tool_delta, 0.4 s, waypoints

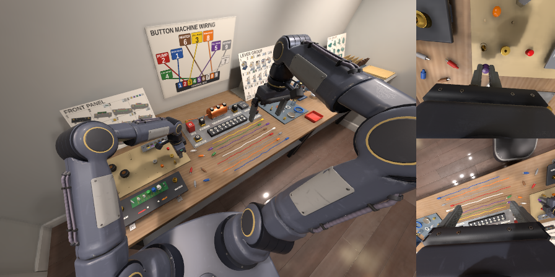R 222 349 423, 0 100 0, -95 0 -31, 110. L -158 646 442, 0 100 1, -53 -1 85, 15. Base. Camera 704, 0 76 66, 100 0 0

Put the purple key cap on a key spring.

R500500500500500500500 L552475445500500500485 B500500500
